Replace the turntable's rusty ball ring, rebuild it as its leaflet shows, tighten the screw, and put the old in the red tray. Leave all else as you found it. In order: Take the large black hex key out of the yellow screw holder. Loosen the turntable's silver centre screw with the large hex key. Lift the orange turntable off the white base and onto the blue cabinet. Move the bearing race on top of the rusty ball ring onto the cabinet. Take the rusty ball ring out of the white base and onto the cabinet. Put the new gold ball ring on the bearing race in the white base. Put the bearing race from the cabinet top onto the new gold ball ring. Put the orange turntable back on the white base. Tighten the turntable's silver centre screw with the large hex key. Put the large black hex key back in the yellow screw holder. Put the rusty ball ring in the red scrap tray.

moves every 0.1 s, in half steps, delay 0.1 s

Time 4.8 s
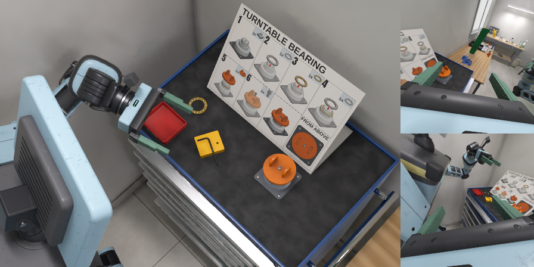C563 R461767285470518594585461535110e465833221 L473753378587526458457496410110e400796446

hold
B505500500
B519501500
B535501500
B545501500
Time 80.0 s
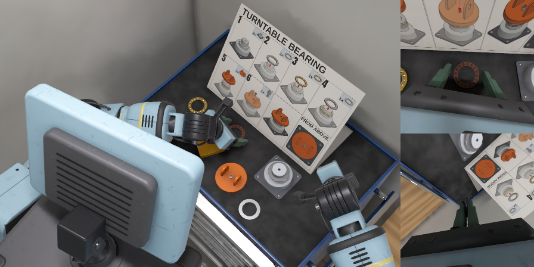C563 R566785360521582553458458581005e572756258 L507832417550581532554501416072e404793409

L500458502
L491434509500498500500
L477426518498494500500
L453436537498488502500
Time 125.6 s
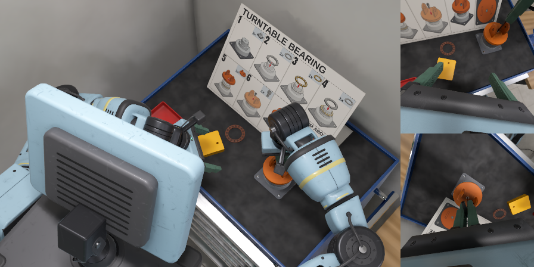C563 R535801379500600500400500501005e563756309 L489805390557581516527500404106e393784415

R498504502500548500500
R498504502502594500500
R496504502502612500500e500496500
R498504504502616500500
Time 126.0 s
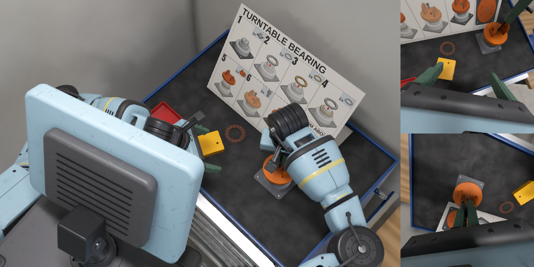C563 R534801379500600500406500534005e562757309 L489805390557581516527500404106e393784415

R498504504502618500500
R498504504502620500500
R500504504502622498500
R500504504502622500500
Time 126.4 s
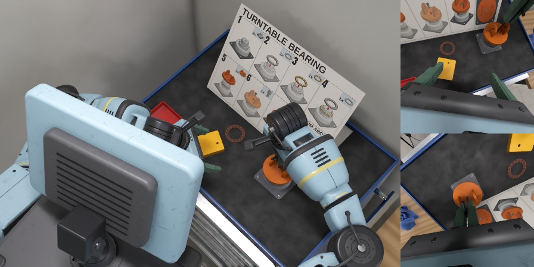C563 R534801380500600500464500593005e562756309 L489805390557581516527500404106e393784415

R502504504502622500500e498494500
R502504504502622500500
R504504504502622498500
R504504504502620498500
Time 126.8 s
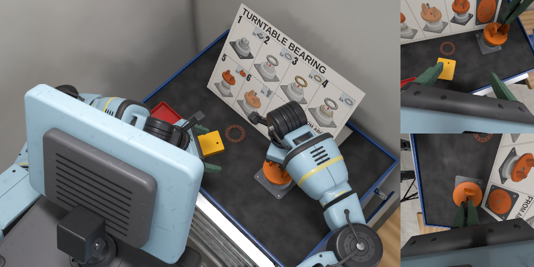C563 R534801381500600500550500587005e562755310 L489805390557581516527500404106e392783415

R506504502502620498500
R506504502502622498500
R506504500502622498500e502494498
R506504498502622498500
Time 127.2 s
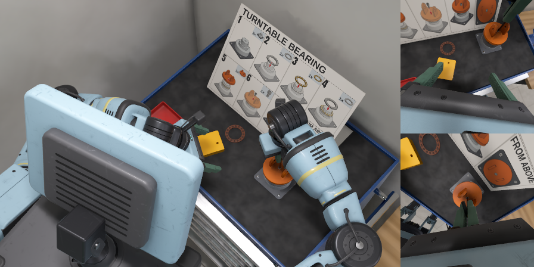C563 R535801381500600500599500516005e561755310 L489805390557581516527500404106e392783415

R506504498502620498500
R504504498502620498500
R504504496502622500500
R504504496502620500500
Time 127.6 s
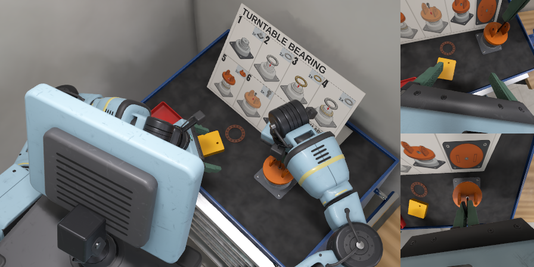C563 R535801381501600500566499425005e562754310 L489805390557581516527500404106e393784415

R502504496502618498500e502494496
R500504496500618498500
R500504496500616500500
R500504496502614500500
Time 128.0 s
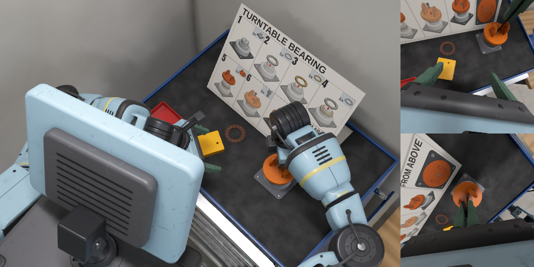C563 R536801380500600500496500400005e562754309 L489805390557581516527500404106e393784415

R498504496502586498500
R500504498500540500500
hold
hold
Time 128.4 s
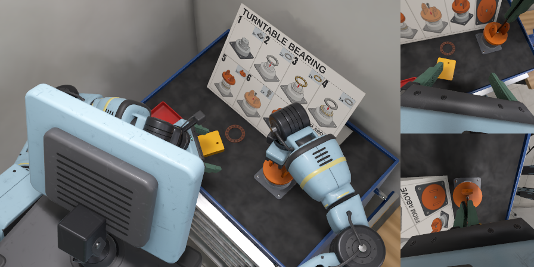C563 R536801380500600500441500419005e563754308 L489805390557581516527500404106e393784415

R500502500
R500500500500488498500
R500498500500480498500
R500492500500484500500
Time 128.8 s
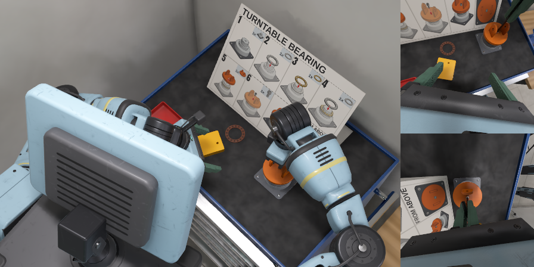C563 R536801380500600500445500416005e563754309 L489805390557581516527500404106e393784415

R502486500498486500500
R502490502498450500500
R500496504498408502500
R500500504498386502500
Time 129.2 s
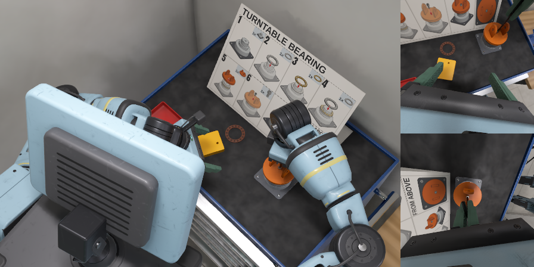C563 R536799380500600499462500407005e562753309 L489805390557581516527500404106e393783415

R500500504498382500500e498496502
R500500504500382500500
R498500504500384502500
R498502504498384502500
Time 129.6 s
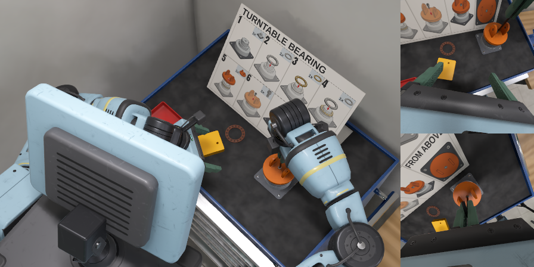C563 R536799381501600500545500411005e562753310 L489805390557581516527500404106e393783415

R498500504498382500500
R496500502498382500500
R496500500498382500500
R496500500498382500500
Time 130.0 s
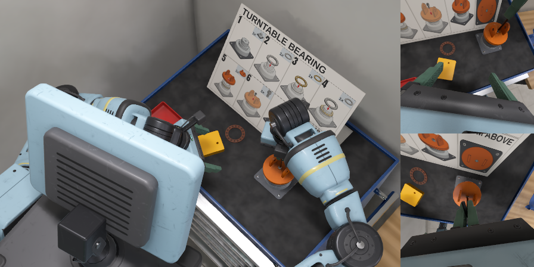C563 R535799381501600500599499487005e561754310 L489805390557581516527500404106e393783415

R496500500498382502500
R496502498498382502500
R496502498498382502500
R496500498498382502500
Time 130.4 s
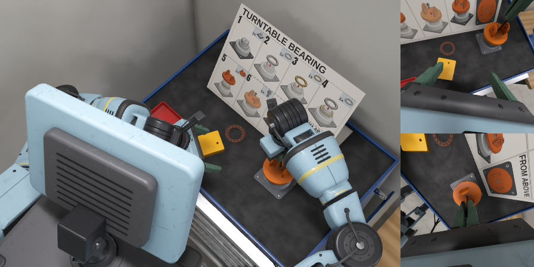C563 R534799381500600500580500559005e562755310 L489805390557581516527500404106e393783415

R498500496498382500500e502496496
R498500496498382500500
R500500496498382502500
R500500496498382502500
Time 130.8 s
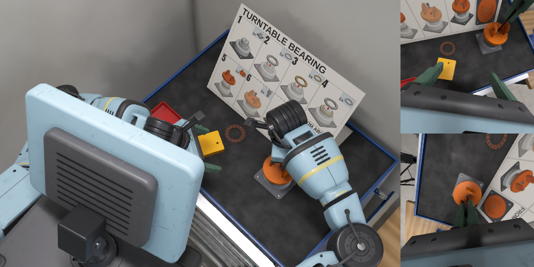C563 R534799380500600500506500600005e562755310 L489805390557581516527500404106e393784415

R502500496498382502500
R502500496498382500500
R502502496498382500500
R504502498498382500500
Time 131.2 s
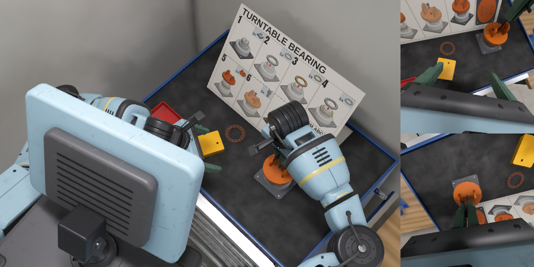C563 R534799380499600500427499569005e562756309 L489805390557581516527500404106e393784415

R504500498498390500500
R502502500498432500500
R500506500500474500500
R500510500
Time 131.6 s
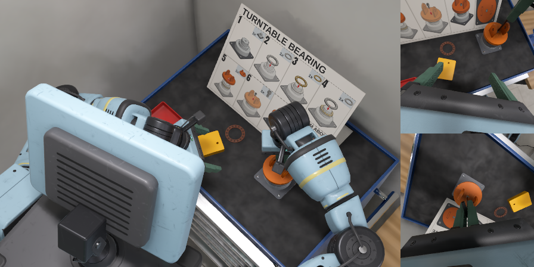C563 R535800379500600500400500503005e562757309 L489805390557581516527500404106e393784415

R500510500
R500508500
hold
hold
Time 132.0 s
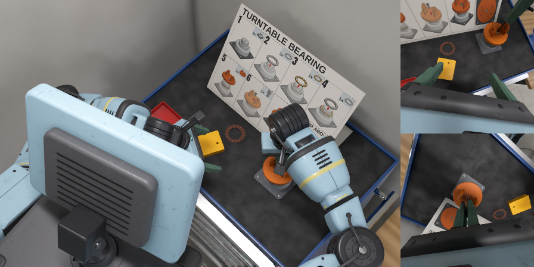C563 R535801379500600500400500501005e563757309 L489805390557581516527500404106e393783415

R498504500500546500500e500494500
R496504502502594500500
R496504502502614500500
R498504504502616500500
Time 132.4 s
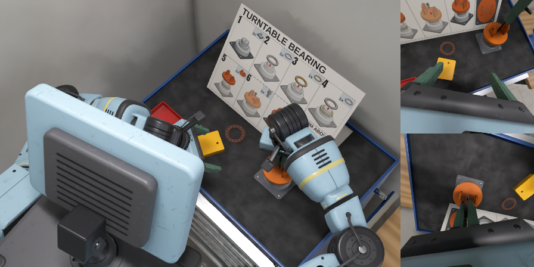C563 R534801379500600500415500552005e562757309 L489805390557581516527500404106e393784415

R498504504502618500500
R498504504502620500500
R500504504502620500500
R500504504502622500500e498494502
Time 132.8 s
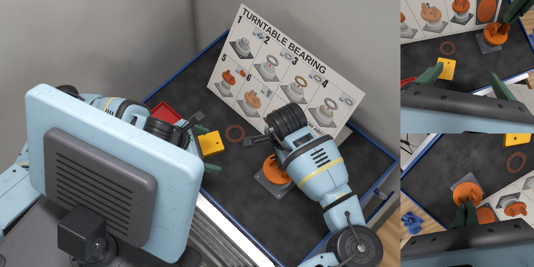C563 R534801380500600500474500597005e562757309 L489805390557581516527500404106e393784415

R502504504502624498500
R502504504502622498500
R504504504502622500500
R504502504502622500500
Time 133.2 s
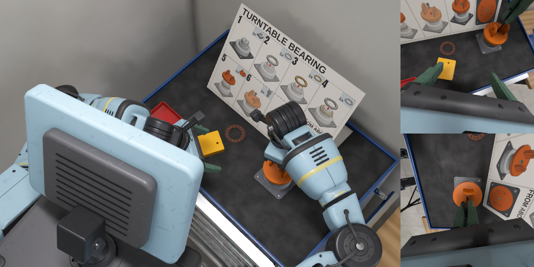C563 R534801381500600500559500581005e562756310 L489805390557581516527500404106e392783415

R504504502502622500500
R504504502502620498500
R506504500502622498500e502494498
R506504498502622498500
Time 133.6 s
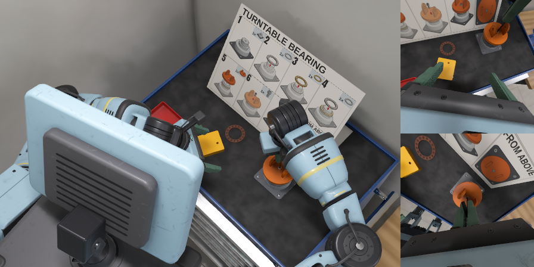C563 R535801381500600500600500494005e561756310 L489805390557581516527500404106e393783415

R506504498502622500500
R504504498502620500500
R504504496502620498500
R502504496500622498500
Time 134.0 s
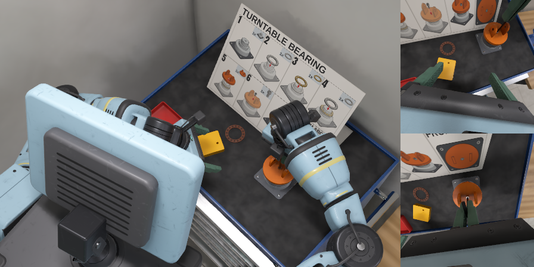C563 R535801381500600500567500426005e562756310 L489805390557581516527500404106e393784415

R502504496500620500500e500494496
R500504496502618500500
R500504496502616498500
R498504496500614500500
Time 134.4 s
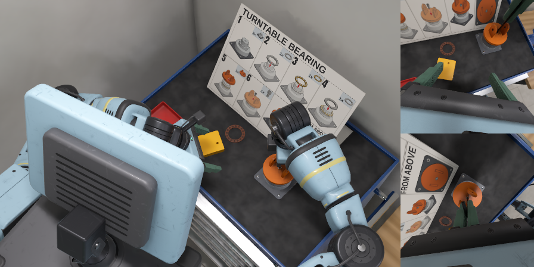C563 R536801380500600500485500401005e562755309 L489805390557581516527500404106e393783415

R500504498500584500500
R500504498500540500500
hold
hold
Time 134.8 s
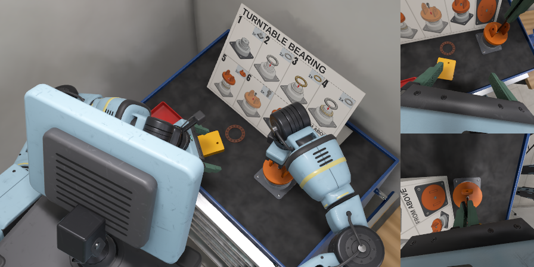C563 R536801380500600500440500420005e562755309 L489805390557581516527500404106e392783415

R500502500500498500500
R500500500500488500500
R500498500500478500500
R500492500498484500500
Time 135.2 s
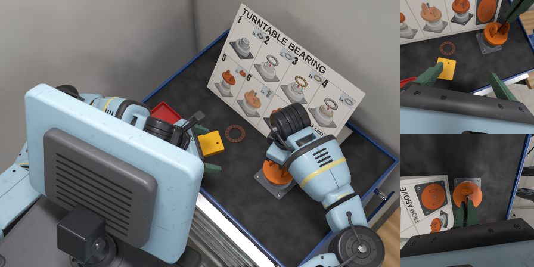C563 R536801380500600500445500417005e562755308 L489805390557581516527500404106e392783415

R500486500498486500500
R502488502498450500500
R502496504500408500500
R502500504500386502500
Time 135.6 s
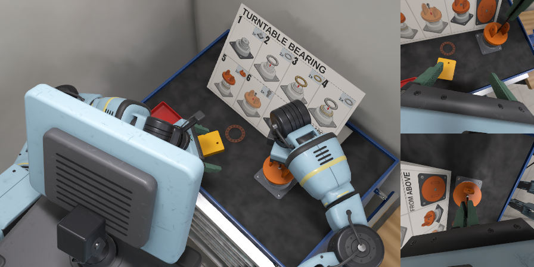C563 R536799380500600499481500402005e562754309 L489805390557581516527500404106e392783415

R500500504498382502500
R498500504498384500500
R498502504498382500500
R498500504498382500500
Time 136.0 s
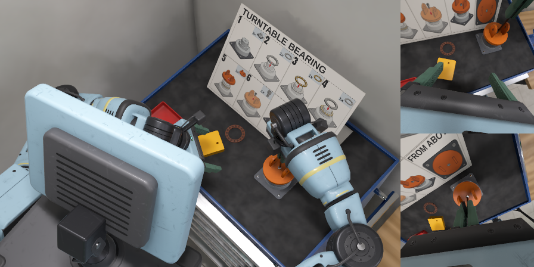C563 R536799381500600500563499422005e562755310 L489805390557581516527500404106e393783415

R498500504498382500500e500496502
R496500502498382502500
R496502500498382502500
R496500500500382502500
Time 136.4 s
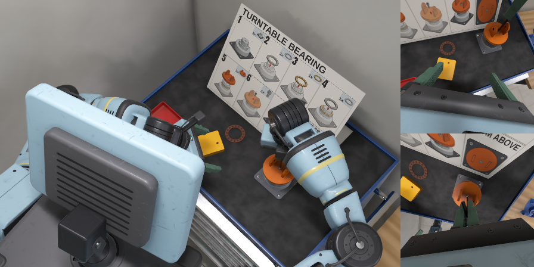C563 R535799381500600500599500487005e561755311 L489805390557581516527500404106e393784415

R496500500500382500500
R496500498498382500500
R496502498498382500500
R496502498498382502500
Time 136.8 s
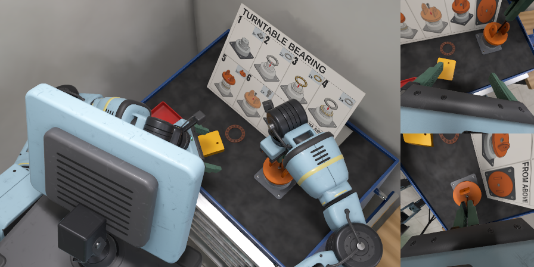C563 R534799381501600501573499568005e562756310 L489805390557581516527500404106e393784415

R498500496498382502500
R500500496498382500500
R500500496498384500500
R500500496498382500500
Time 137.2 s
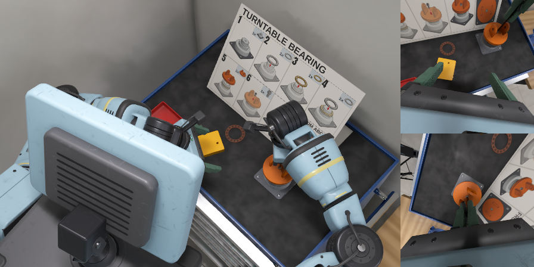C563 R534800380500600501495499600005e562757310 L489805390557581516527500404106e393784415

R502500496498382500500e500494496
R502500496498382500500
R502500496498382500500
R504504498496382500500
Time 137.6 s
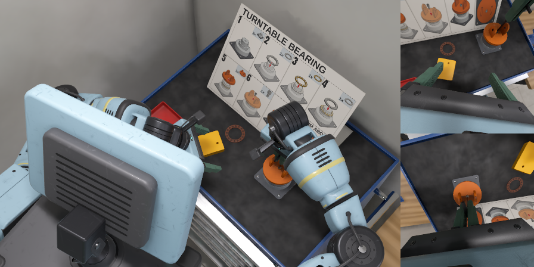C563 R534800379500600500414499551005e562756309 L489805390557581516527500404106e392783415

R504500500498390500500
R502500500498430500500
R500504498500474500500
R500510500
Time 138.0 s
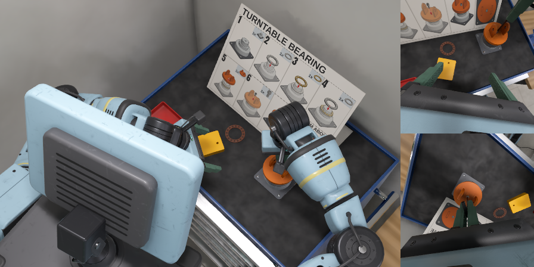C563 R535800379500600500400500501005e562757309 L489805390557581516527500404106e392783415

R500512500
R500510500
R500504500
hold
hold
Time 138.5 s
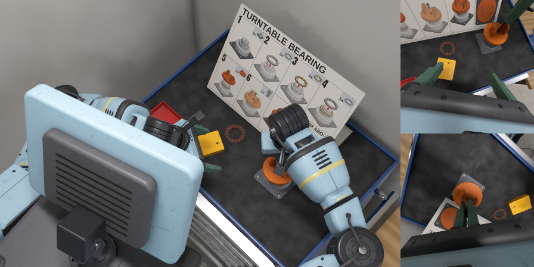C563 R535801379500600500400500501005e562758309 L489805390557581516527500404106e392783415

R498502500500546500500
R496504502500594500500
R496504502502612500500
R496502502502614500500
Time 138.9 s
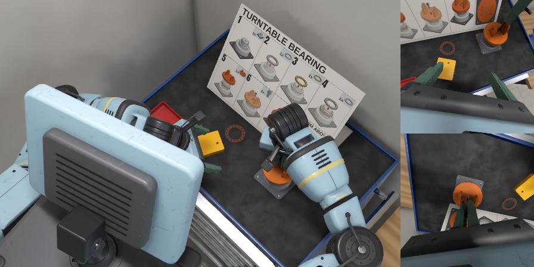C563 R534801379500600500415500553005e562758309 L489805390557581516527500404106e392783415

R498502504502618500500e500494502
R498502504502620500500
R500502504502620500500
R500502504502620500500
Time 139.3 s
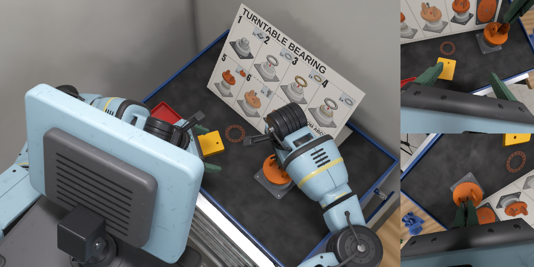C563 R534801380500600500475500597005e562757309 L489805390557581516527500404106e393784415

R502502504502620498500
R502502504502620498500
R504502504502620498500
R504502504502620500500e500494500
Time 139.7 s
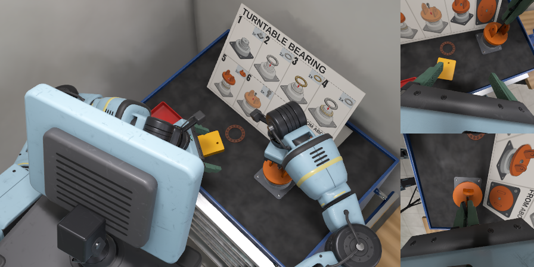C563 R534801381500600500559500580005e562757310 L489805390557581516527500404106e393783415

R504502502502620498500
R504502502502620498500
R506502500502620498500
R506502498502620498500
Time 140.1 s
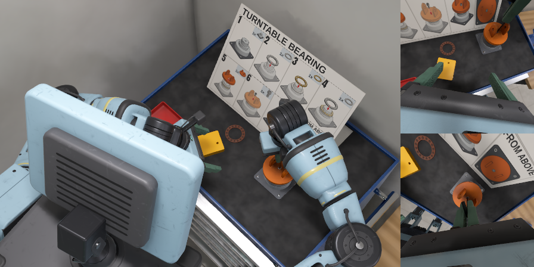C563 R535801381500600500600500504005e561757311 L489805390557581516527500404106e393783415

R504502498502620498500
R504502498502620498500
R504502496502620498500e502496496
R502504496502622498500
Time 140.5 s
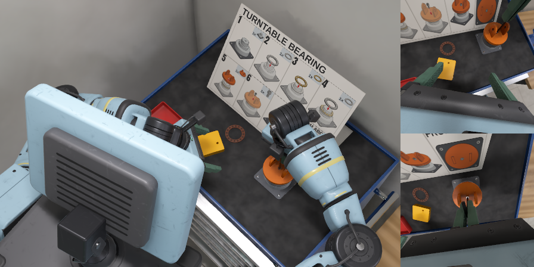C563 R535802381500600500567500425005e562757310 L489805390557581516527500404106e393783415

R502504496502620500500
R502504496502616500500
R500504496502614500500
R498504496500614498500e500496498
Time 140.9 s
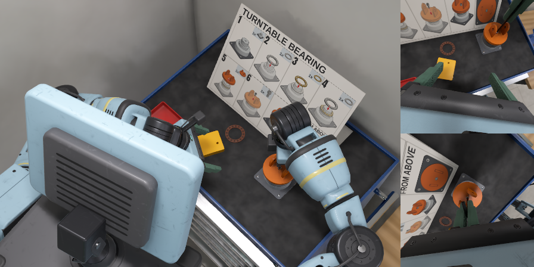C563 R536802380500600500486500401005e562757309 L489805390557581516527500404106e393783415

R498504498500586498500
R500502498500540500500
hold
hold
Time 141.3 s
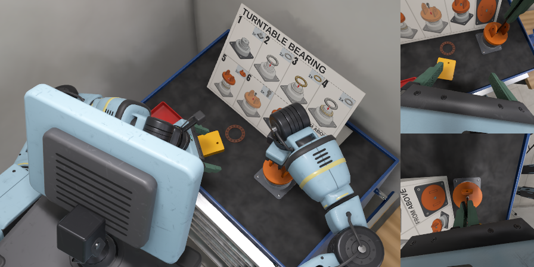C563 R536802380500600500440500420005e562756309 L489805390557581516527500404106e392783415

R500502500500496500500
R500500500498488500500
R500498500498478500500
R500492500
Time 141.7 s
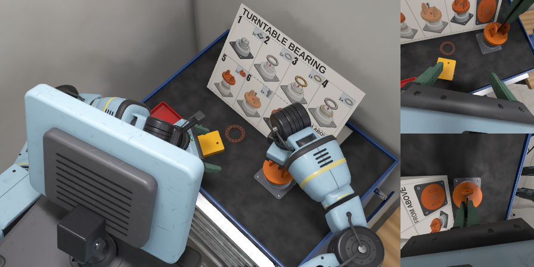C563 R536802380500600499445499417005e562756309 L489805390557581516527500404106e392783415

R500486500500486500500
R502488502500452500500
R502496504500410500500
R500500504498390500500
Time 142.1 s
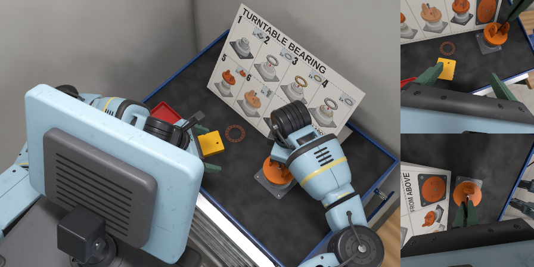C563 R536799380500600500480500402005e562756309 L489805390557581516527500404106e393783415

R500500504498388500500
R500500504498388500500
R500500504498388500500
R498500504498386500500
